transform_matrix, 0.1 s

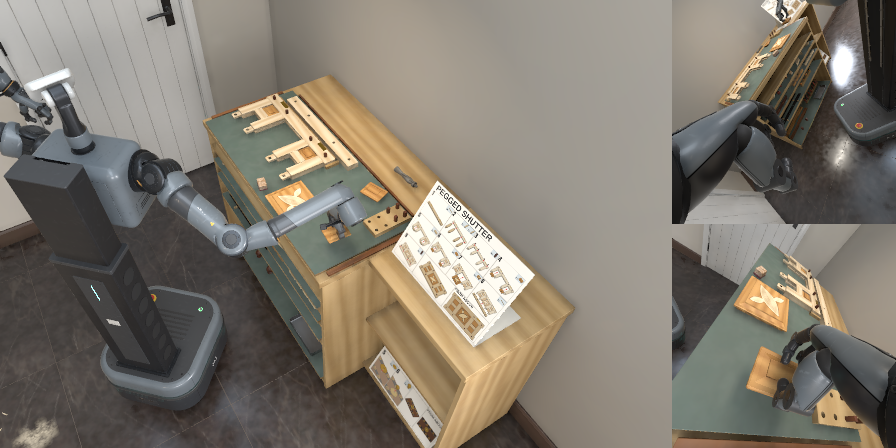R 187 -723 914, 0 0 -100, 88 48 0, 10, tips 17 27 108, 26 64 109, 6 44 67, -13 42 59. L 367 453 1004, 0 0 -100, -17 99 0, 20, tips 17 -21 107, 26 -72 109, 6 -44 75, -13 -40 67. Base. Camera -932 -987 2294, 63 15 -76, 23 -97 0
right matrix: -0.480 0.877 -0.004 0.187 0.877 0.480 0.001 -0.723 0.003 -0.003 -1.000 0.914; gripper: 0.010; thumb: 0.017 0.027 0.108; index: 0.026 0.064 0.109; middle: 0.006 0.044 0.067; ring: -0.013 0.042 0.059
left matrix: -0.985 -0.171 0.004 0.367 -0.171 0.985 -0.004 0.453 -0.003 -0.004 -1.000 1.004; gripper: 0.020; thumb: 0.017 -0.021 0.107; index: 0.026 -0.072 0.109; middle: 0.006 -0.044 0.075; ring: -0.013 -0.040 0.067
base: 0.000 0.000 0.000

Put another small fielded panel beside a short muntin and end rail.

right matrix: -0.336 0.942 0.005 0.218 0.942 0.336 0.003 -0.688 0.001 0.006 -1.000 0.915; gripper: 0.000; thumb: 0.017 0.033 0.106; index: 0.025 0.057 0.106; middle: 0.006 0.044 0.065; ring: -0.013 0.042 0.058
left matrix: -0.985 -0.171 0.004 0.368 -0.171 0.985 -0.004 0.452 -0.003 -0.005 -1.000 1.004; index: 0.026 -0.071 0.109; middle: 0.006 -0.043 0.074; ring: -0.013 -0.041 0.067
